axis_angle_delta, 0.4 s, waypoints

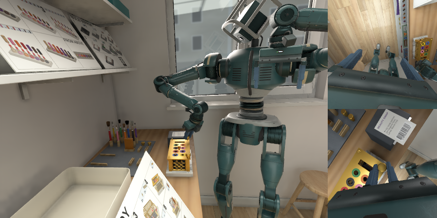R 263 -293 116, -15 -44 -88, -94 33 0, 23. L 402 112 432, 0 0 -100, 0 -100 0, 110. Base. Camera 1093 108 517, -81 -54 -24, -54 84 -6

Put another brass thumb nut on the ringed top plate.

right position: 0.0 0.0 0.0; gripper: 3.9
left position: 0.0 0.0 0.0
base: 0.0 0.0 0.0
